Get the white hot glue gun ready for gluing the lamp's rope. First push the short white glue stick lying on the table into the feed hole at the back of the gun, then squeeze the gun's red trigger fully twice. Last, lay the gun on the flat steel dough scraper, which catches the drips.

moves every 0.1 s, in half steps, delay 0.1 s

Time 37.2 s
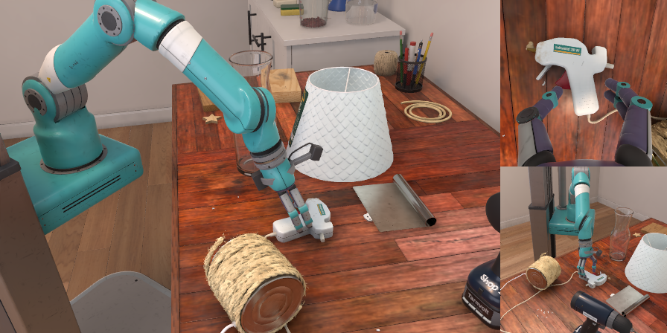C532 R514632418535594496529486405057t500464622i510535623m490535623e445544446

R494524497502488500500
R498526498
R500518500500498500500
hold
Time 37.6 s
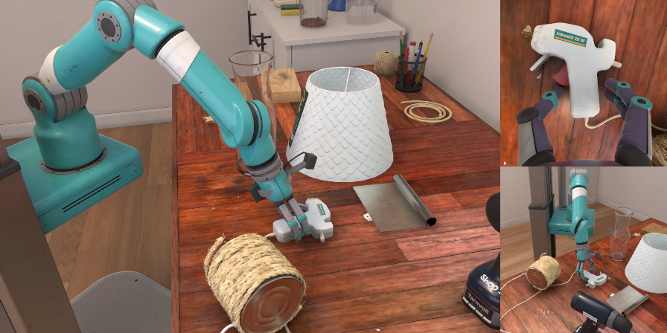C532 R513637417535594500536486408057t500464622i510535623m490535623e446546444

hold
hold
Rt500504500i500496500m500496500
Rt500505500i500495500m500495500
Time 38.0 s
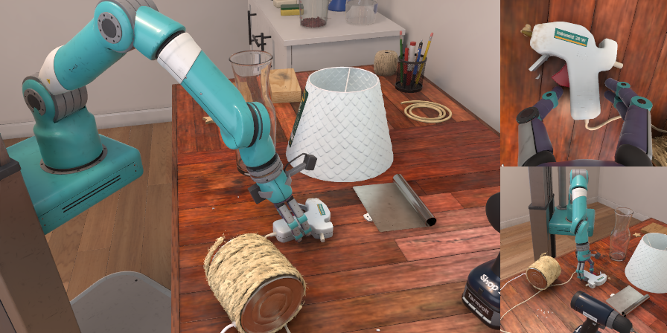C532 R513637417535594500536486408057t500464622i510535623m490535623e446547444

Rt500505500i500495500m500495500
Rt500505500i500495500m500495500
Rt500505500i500495500m500495500
Rt500505500i500495500m500495500
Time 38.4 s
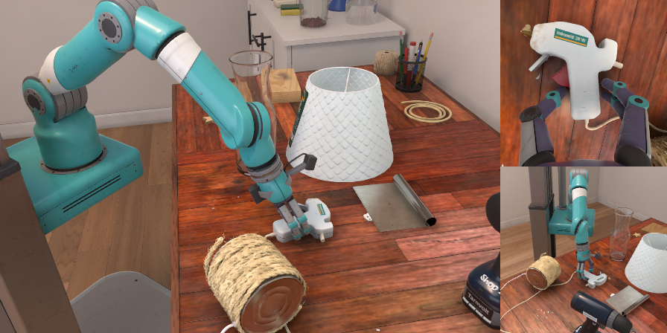C532 R513637417535594500536486408046t500470622i510530623m490530623e446547444

Rt500505500i500495500m500495500
Rt500505500i500495500m500495500
Rt500499500i500495500m500495500
Rt500503500i500498500m500498500
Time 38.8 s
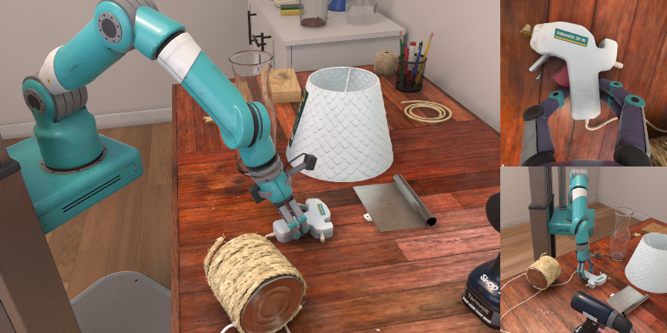C532 R513637417535594500536486408037t500474622i510525623m490526623e446547444

Rt500510498i500494499m500494499
Rt500517495i500491497m500490497
Rt500518494i500489497m500488497
Rt500518494i500487496m500487496
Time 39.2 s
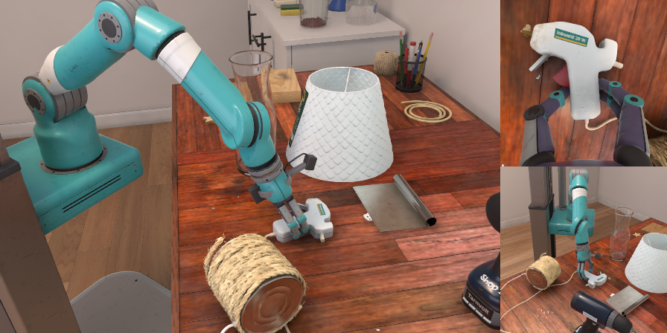C532 R513637417535594500536486408035t500475622i510524623m490525623e446547444

Rt500517495
hold
Ri500487497
R502498500
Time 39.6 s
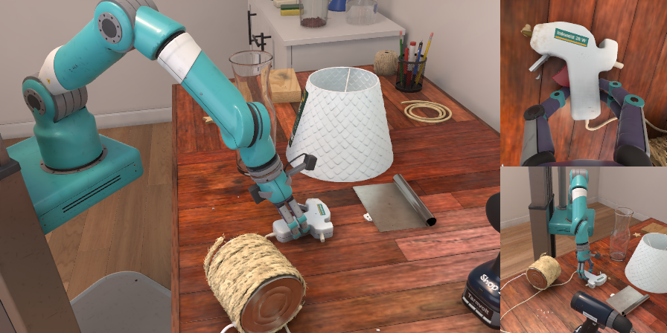C532 R513638417535594500536486408035t500475622i510524623m490524623e446547444

R510492503
R521484507
R536474513500502498500
R549466518501504496500
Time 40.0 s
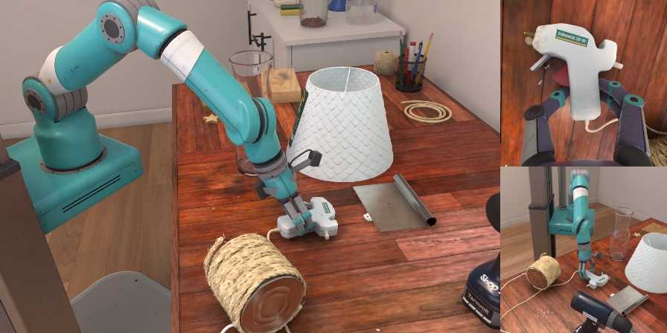C532 R516635418535594500536486408035t500475622i510524623m490524623e447547444

R563464522505508489500
R576464526506512483500
R585474529506512483500
R589486530504510483500
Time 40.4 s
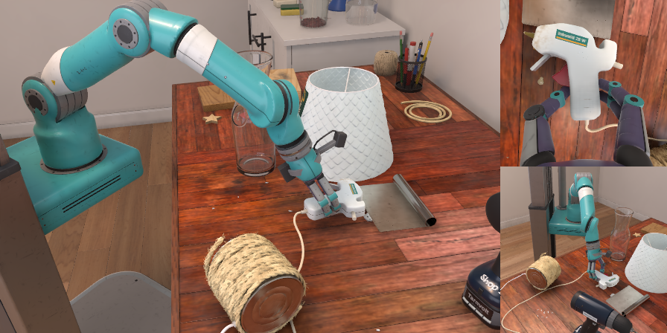C532 R530628423542591500529486405035t500475622i510524623m490524623e450550447

R582502527502508488500
R570510525503506490500
R553512519
R536508511501502496500
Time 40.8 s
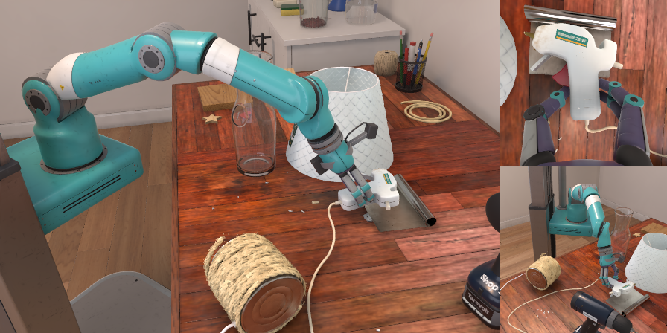C532 R546629428549587499523486404035t500475622i510524623m490524623e458562450

R519504506
hold
R500500500500500498500
hold
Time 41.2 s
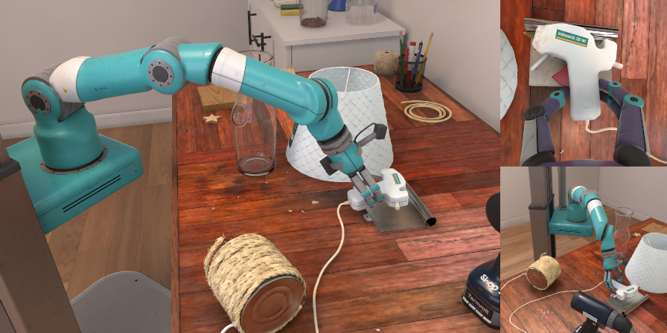C532 R550630429550587499522486403035t500475622i510524623m490524623e460569451

hold
hold
R504508501t500515496i500489497m500489498
R504518501t500513497i500490498m500491499
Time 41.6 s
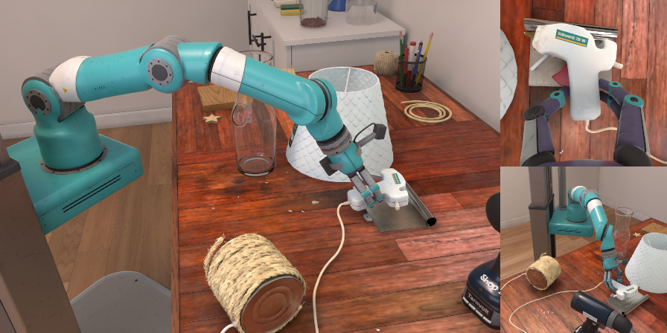C532 R550630429550587499522486403035t500475622i510524623m490524623e460568451

R504522501t500511497i500492498m500492499
R504518501t500510497
R502516502i500493498m500493498
R502514500t500509498
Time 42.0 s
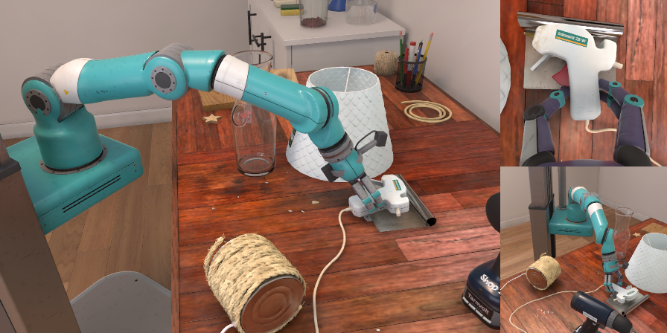C532 R551634430550587499522486403035t500475622i510524623m490525623e461572451

R500512500m500493499
R500510500m500494499
R500506500t500509498i500494499
hold
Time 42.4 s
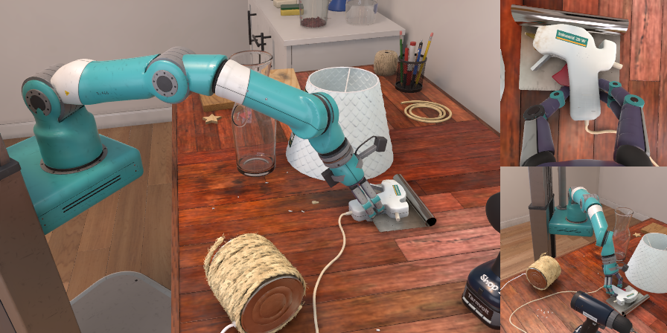C532 R551636430550587499522486403036t500475622i510525623m490525623e461574450

hold
hold
Rt500508498
Rt500504499i500497499m500497499
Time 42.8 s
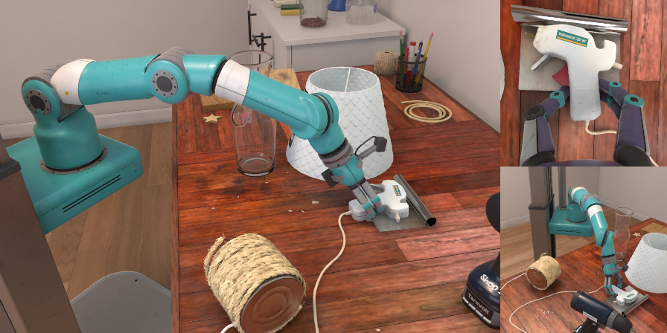C532 R551636430550587499522486403036t500475622i510525623m490525623e461574450

Rt500501500i500499500m500499500
Rt500498500i500502500m500502500
Rt500497500i500503500m500503500
Rt500496500i500504500m500504500
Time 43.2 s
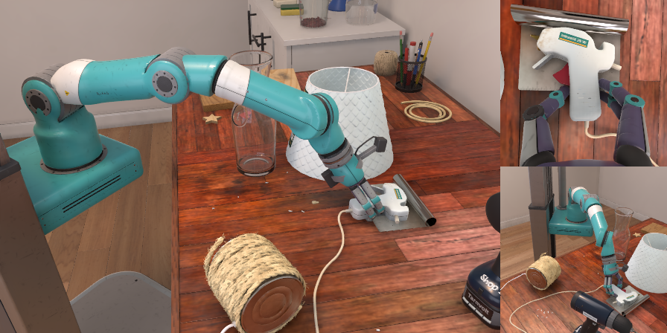C532 R551637429550587499522486403039t500473622i510526623m490526623e461574450

Rt500494500i500505500m500505500
Rt500494500
Rt500494500
hold
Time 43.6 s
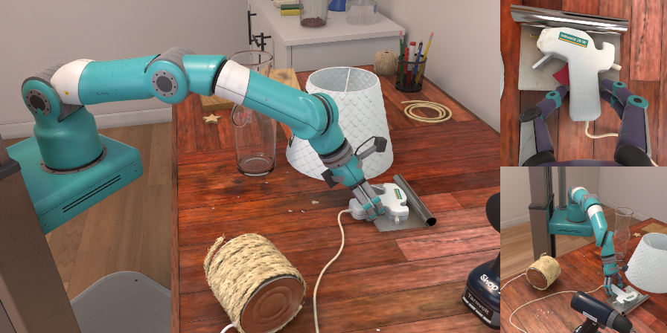C532 R551637429550587499522486403048t500468622i510531623m490530623e461574450

Rt500497500m500501500
hold
hold
R492488501t500490500i500509500m500509501
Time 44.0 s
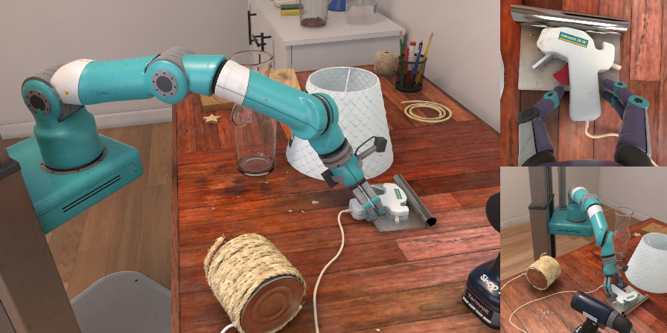C532 R551637429550587499522486403051t500466622i510531623m490531623e461574450

R486476500t500479499i500518500m500518501
R476460501i500519500m500519500
R470450502t500489499
R463440507t500498500
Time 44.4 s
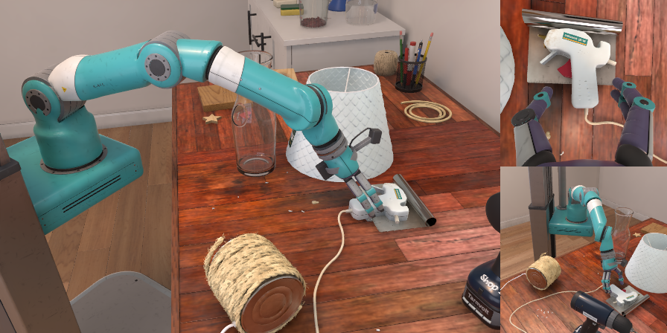C532 R547631430550586499522486403086t500447622i510548624m490548624e459566451

R457432510
R449424513
R445420513
R449426513
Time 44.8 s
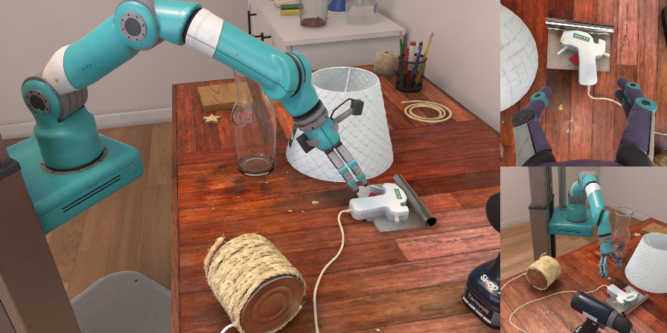C532 R538616432551586499522486403089t500447622i510551624m490551623e451549453

R457436510
R469454508
R478468505
R490484503
